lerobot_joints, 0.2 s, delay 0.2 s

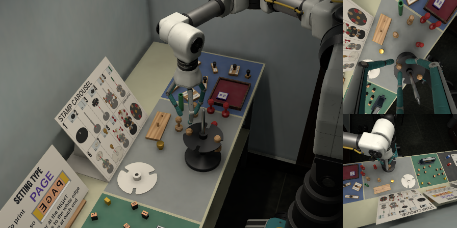R joints 82 39 -83 108 -99 93 67, 457 -78 167, 0 0 -100, -100 -3 0, 39, tips 0 -26 199, 23 13 199, -23 13 199. Torso joints 307. Base. Camera 74 830 1140, 31 -64 -70, -91 -40 -4
{"j1.pos": 81.8, "j2.pos": 39.0, "j3.pos": -82.5, "j4.pos": 108.3, "j5.pos": -99.4, "j6.pos": 92.6, "j7.pos": 66.9, "grip.pos": 23, "thumb_x.pos": 0.0, "thumb_y.pos": -26.1, "thumb_z.pos": 198.9, "index_x.pos": 22.6, "index_y.pos": 13.1, "index_z.pos": 199.1, "middle_x.pos": -22.6, "middle_y.pos": 13.2, "middle_z.pos": 199.1, "t1.pos": 307.1, "forward.pos": 0.0, "left.pos": 0.0, "turn_left.pos": 0.0}

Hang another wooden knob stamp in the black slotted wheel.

{"j1.pos": 81.2, "j2.pos": 52.4, "j3.pos": -84.0, "j4.pos": 105.1, "j5.pos": -98.9, "j6.pos": 87.9, "j7.pos": 31.5, "grip.pos": 23, "thumb_x.pos": 0.0, "thumb_y.pos": -25.7, "thumb_z.pos": 198.9, "index_x.pos": 22.7, "index_y.pos": 13.1, "index_z.pos": 199.0, "middle_x.pos": -23.5, "middle_y.pos": 13.1, "middle_z.pos": 199.1, "t1.pos": 306.8, "forward.pos": 0.0, "left.pos": 0.0, "turn_left.pos": 0.0}
